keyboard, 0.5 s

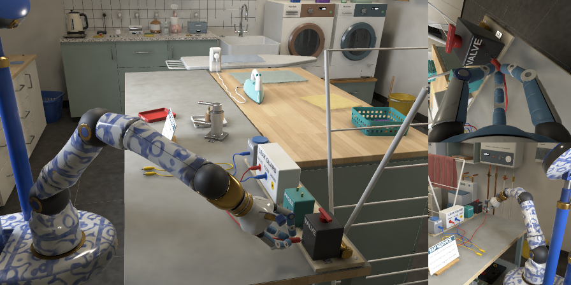R 178 567 727, 71 69 16, -67 73 -15, 8, tips 0 -18 146, 11 3 147, -6 2 148. Base. Camera 634, 1 41 91, 100 -2 0

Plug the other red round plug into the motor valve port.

> d15 f3 w8 i1 l3 x8
